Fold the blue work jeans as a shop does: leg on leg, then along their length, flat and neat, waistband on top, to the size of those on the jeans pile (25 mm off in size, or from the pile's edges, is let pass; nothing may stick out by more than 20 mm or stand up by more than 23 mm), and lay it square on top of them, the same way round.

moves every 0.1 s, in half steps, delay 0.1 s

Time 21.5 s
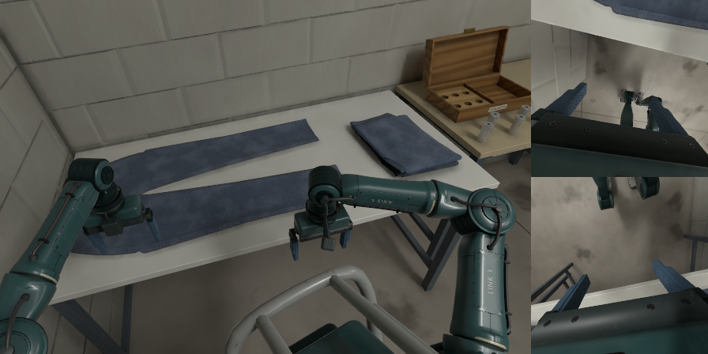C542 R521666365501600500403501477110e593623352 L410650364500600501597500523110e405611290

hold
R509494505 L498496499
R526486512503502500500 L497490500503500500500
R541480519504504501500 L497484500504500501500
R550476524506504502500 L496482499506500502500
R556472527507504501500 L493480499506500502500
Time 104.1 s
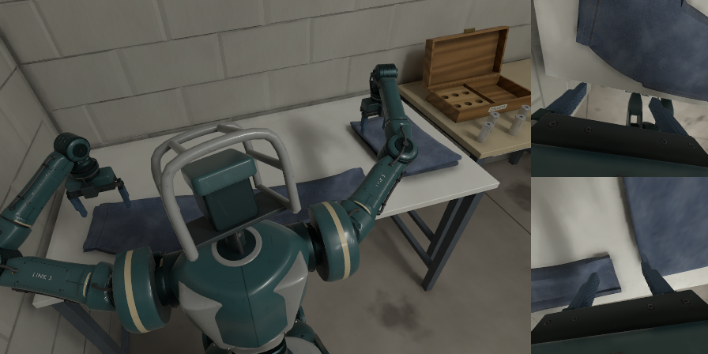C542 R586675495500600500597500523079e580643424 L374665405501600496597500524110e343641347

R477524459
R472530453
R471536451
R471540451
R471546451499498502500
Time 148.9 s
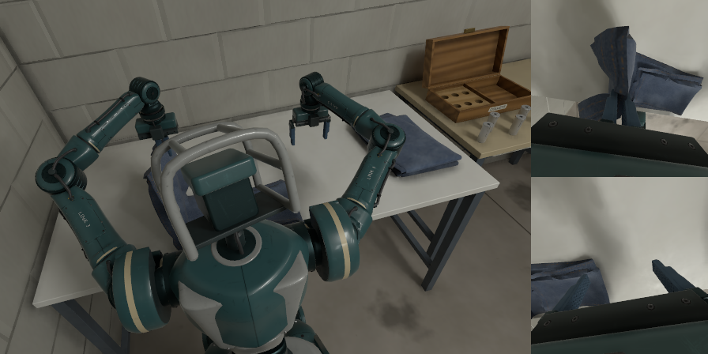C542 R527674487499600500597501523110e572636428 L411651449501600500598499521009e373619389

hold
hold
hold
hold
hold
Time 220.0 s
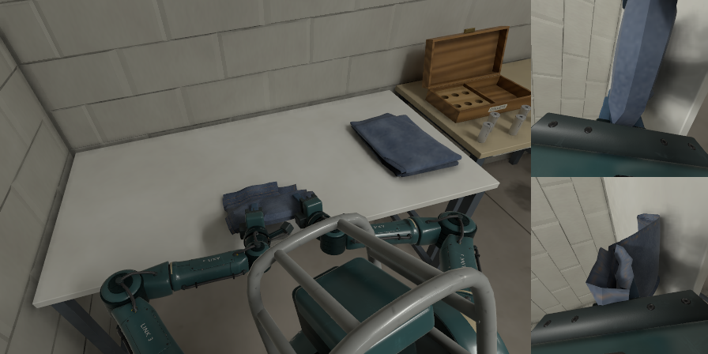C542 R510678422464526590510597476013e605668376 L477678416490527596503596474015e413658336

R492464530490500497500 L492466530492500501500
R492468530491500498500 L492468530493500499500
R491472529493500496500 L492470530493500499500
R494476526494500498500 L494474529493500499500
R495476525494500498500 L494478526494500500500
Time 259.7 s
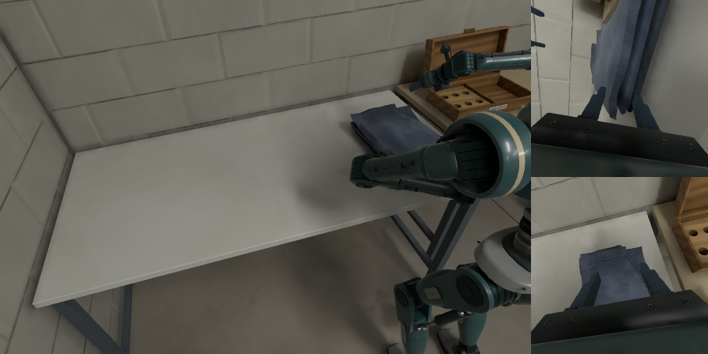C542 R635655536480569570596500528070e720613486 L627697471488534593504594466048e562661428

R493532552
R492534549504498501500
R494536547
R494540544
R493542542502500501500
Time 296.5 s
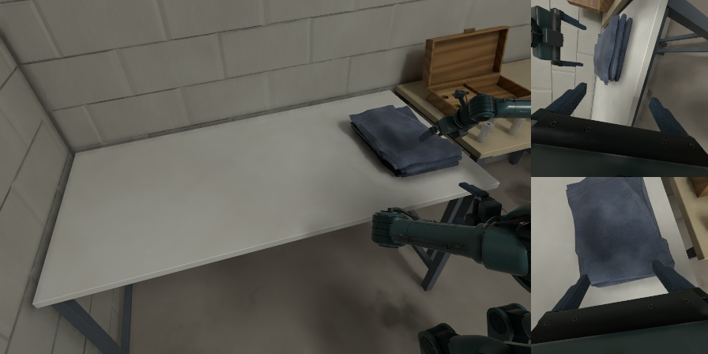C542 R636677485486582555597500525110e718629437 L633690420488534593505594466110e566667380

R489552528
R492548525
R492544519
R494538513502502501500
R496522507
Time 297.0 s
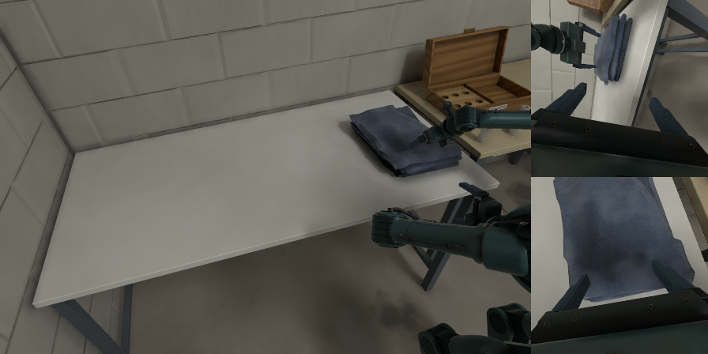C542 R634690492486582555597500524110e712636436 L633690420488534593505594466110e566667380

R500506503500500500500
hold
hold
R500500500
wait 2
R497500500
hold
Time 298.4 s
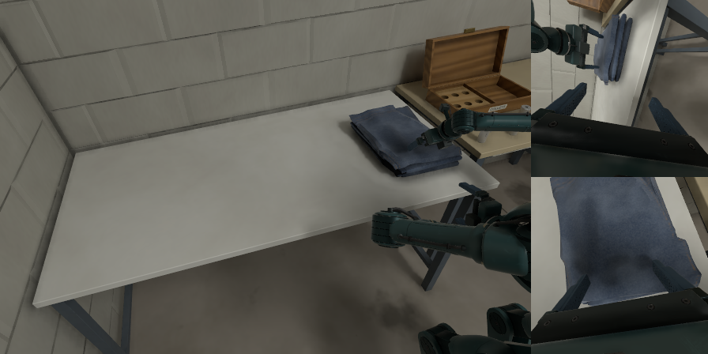C542 R634692493486582556597500524110e711638436 L633690420488534593505594466110e566667380

R500514500
R500514500
R500514500
R500514500
R500514500
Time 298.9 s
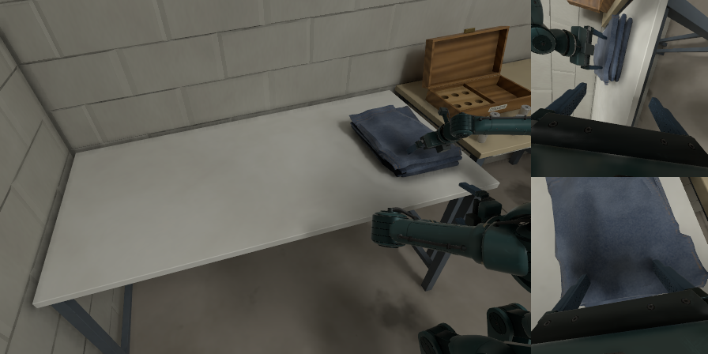C542 R634696493486582556597500524110e711640435 L633690420488534593505594466110e566667380

R500514500
R500514500
R498514499
R498516499
R500516500
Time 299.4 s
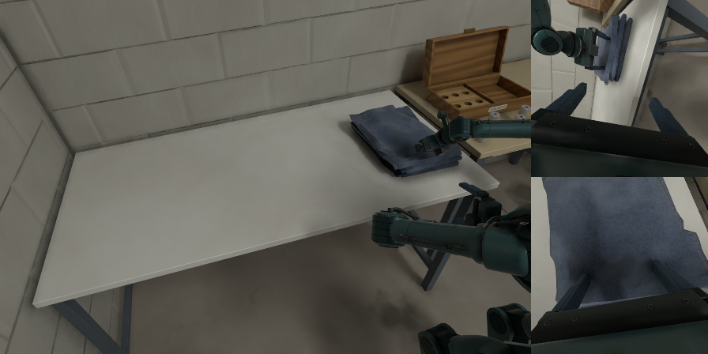C542 R634699493486582556597500524110e710641435 L633690420488534593505594466110e566667380

R500516500
R500518500
R501520498
R503520500
R504520501
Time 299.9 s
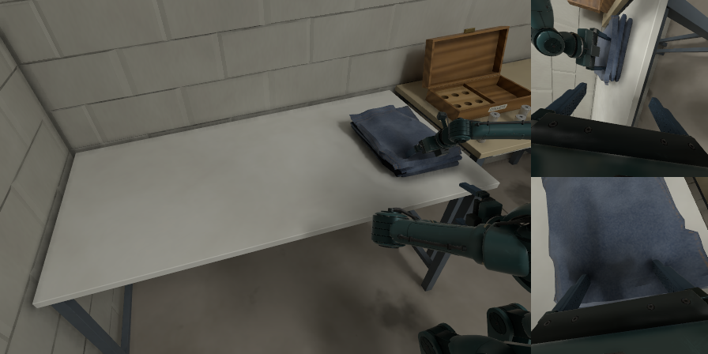C542 R634700493486581557597500524110e710642435 L634689420488534593504594466110e566667380

R507522501497498500500
R509522502
R509522502496498499500
R510524503
R513524503496498499500
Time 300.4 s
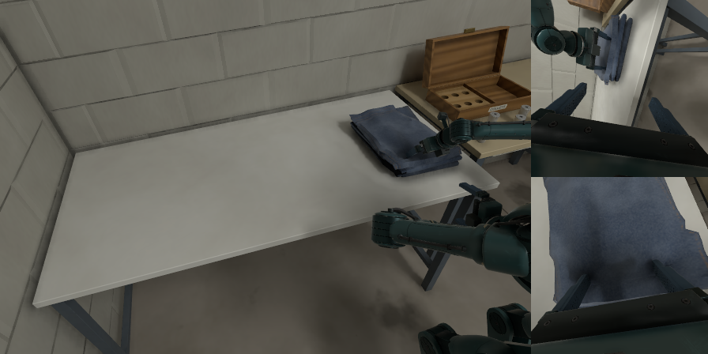C542 R634700493485581557597500525110e711642435 L633689420488534593505594467110e566667379

R515524505
R515524505498498499500
R517524504498498499500
R517524504496498499500
R517524504
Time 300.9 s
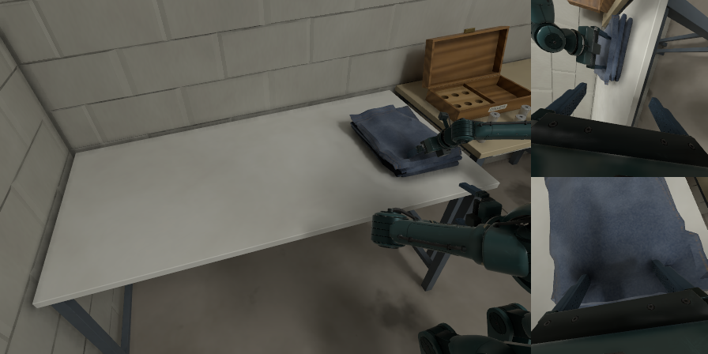C542 R635700493484581557596500527110e713642435 L633689420488534593505594467110e566667379

R516526506
R516526506497500497500
hold
hold
hold
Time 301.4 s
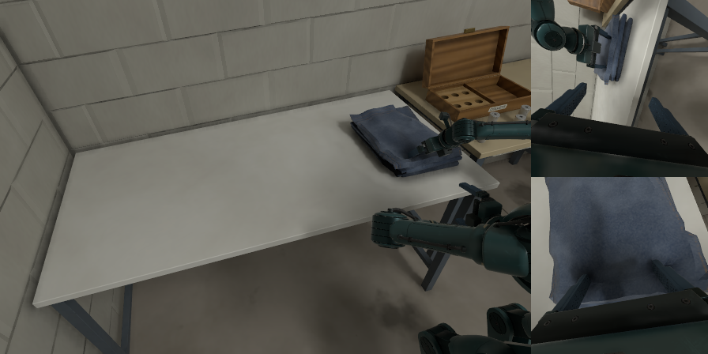C542 R635700493483581557596500529109e714642435 L633689420488534593505594467110e566667380

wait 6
R516524506
R518526507
R520526507
R522526508
R522526508
R522526508
R523526510
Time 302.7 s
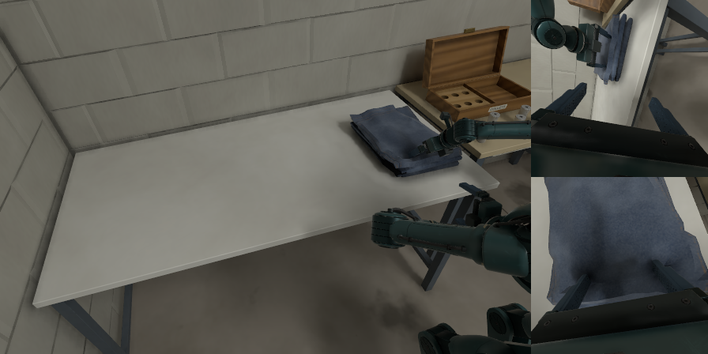C542 R636700493483581556596500529109e715642436 L633689420488534593505594467110e566667380

R525526508
hold
R522526508
hold
R520526507
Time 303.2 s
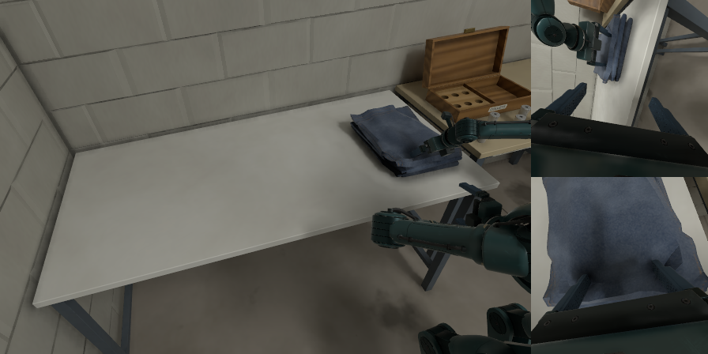C542 R637700493483581556596500529109e716642436 L633689420488534593505594467110e566667380

hold
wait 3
R516528506
R513526506
R512526505
R507526504
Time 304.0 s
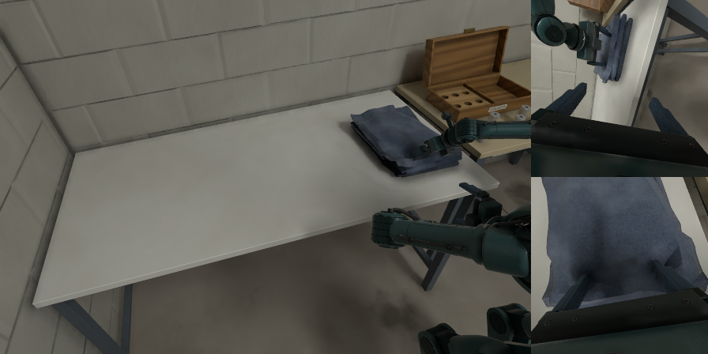C542 R637700493483581557596500529109e716642436 L633689420488534593505594467110e566667380

R506526502
R503526503
R500526503
R497526500
hold
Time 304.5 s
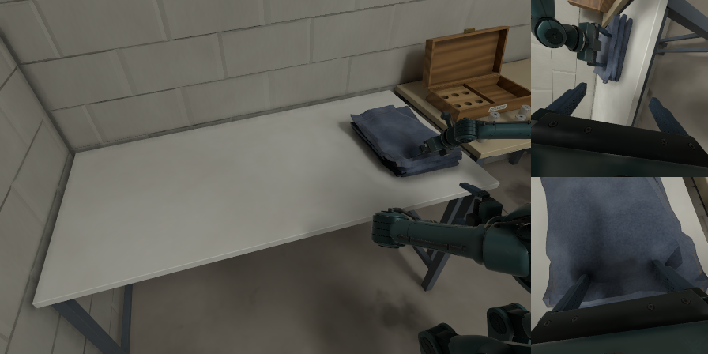C542 R637700493484581557596499528110e715642435 L634689420488534593504594467110e566667380

R497524500
hold
hold
R499506502497500500500
R497506500
R496498502496500502500
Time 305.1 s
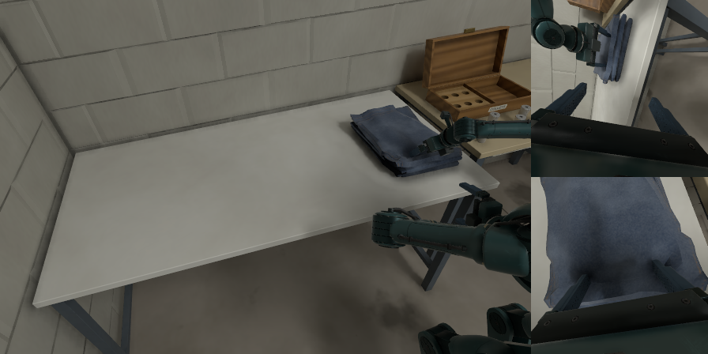C542 R637699494484581556596499528110e714642436 L633690420488534593505594466110e566667380

R498482499
R498466499
R500454497500500500500
R501444493
R502442491
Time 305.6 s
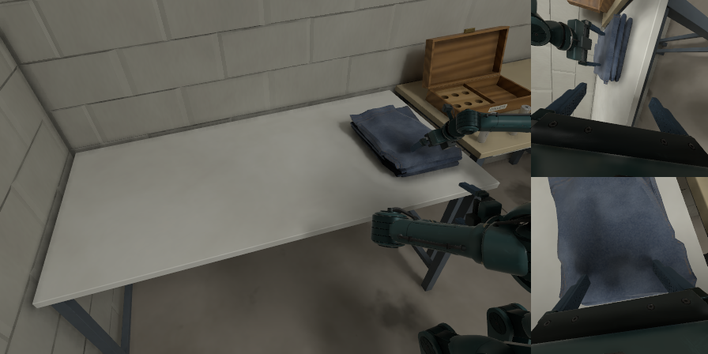C542 R637692493484582555596500528110e715639436 L633689420488534593505594466110e566667380

R502442491
R502450491
R501460493
R501470496
R500484497
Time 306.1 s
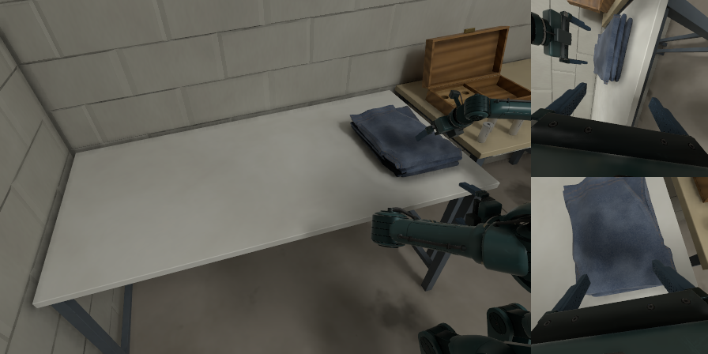C542 R637678491484582555596500528110e717632437 L633689420488534593505594466110e566667380

R501496498
hold
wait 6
R505490491502500501500
R508478481503500500500
R512466474504500501500
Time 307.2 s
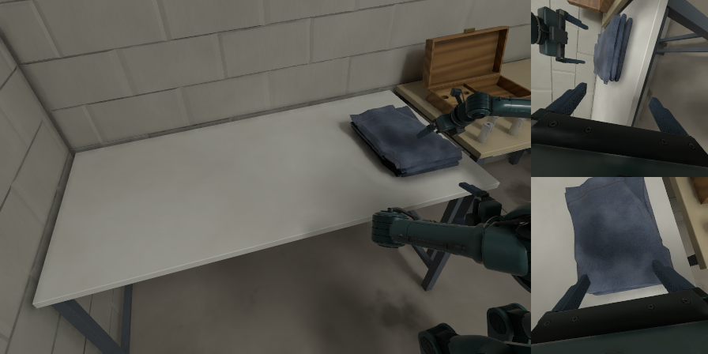C542 R637676490484582555596500528110e718631437 L633690420488534593505594466110e566667380

R513464469504500501500
R516462466504500501500
R516460463504500501500
R515460461506500502500
R515464455506500502500e523472498
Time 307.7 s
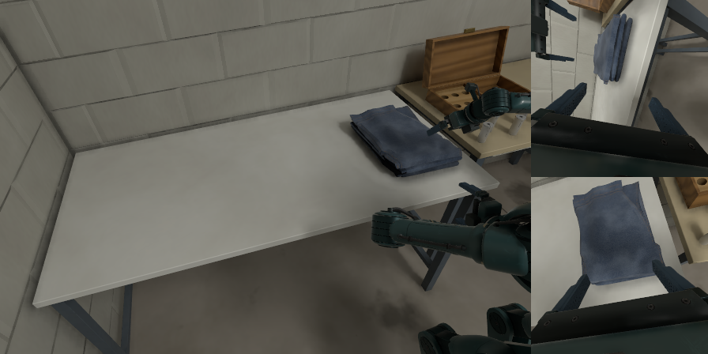C542 R641666481483579559596500528110e725626438 L633690420488534593505594466110e566667380

R518464452507502501500e520474498
R518466452507502501500
R518470452509500502500
R516474451509500502500
R516474451509500502500
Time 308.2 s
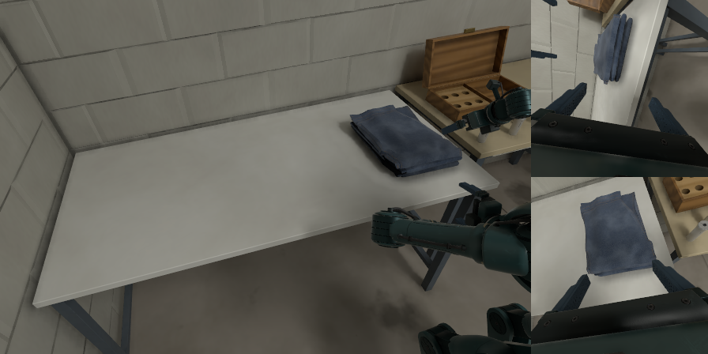C542 R646657468482574565596500527110e731621437 L633690420488534593505594466110e566667380

R515478452509500502500
R515482455507500501500
R512484458506500502500
R510488464506500502500
R509492471504500501500
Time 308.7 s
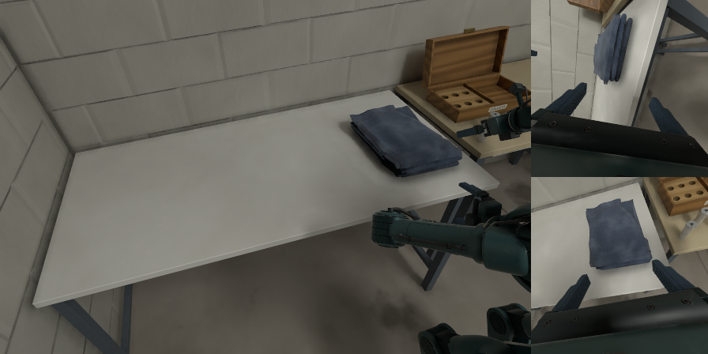C542 R649651456480569570596500528110e733618437 L633690420488534593505594466110e566667380

R506496484
R502498494
hold
hold
hold
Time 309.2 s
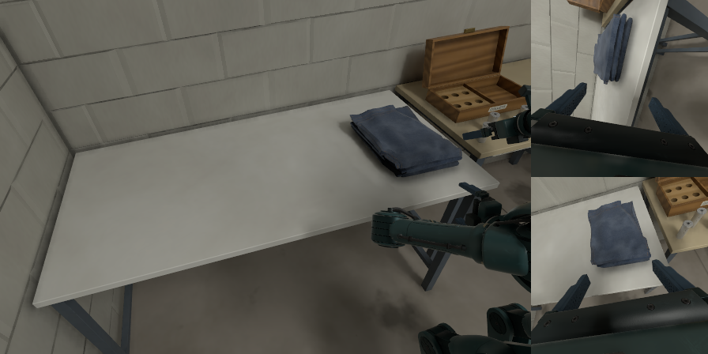C542 R651650452479567571596500528110e733617436 L633690420488534593505594466110e566667380

hold
hold
hold
hold
hold
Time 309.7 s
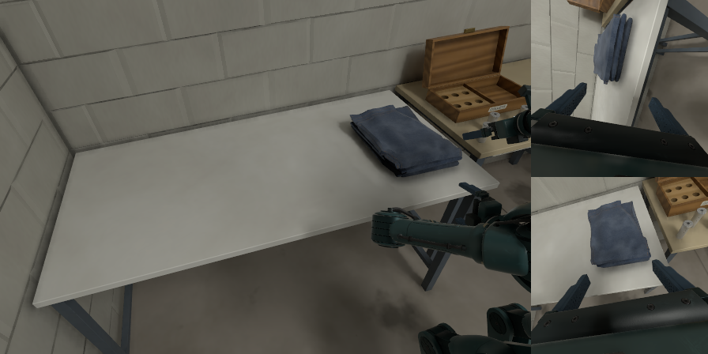C542 R651650452479567571596500528110e733617436 L633690420488534593505594466110e566667380

done
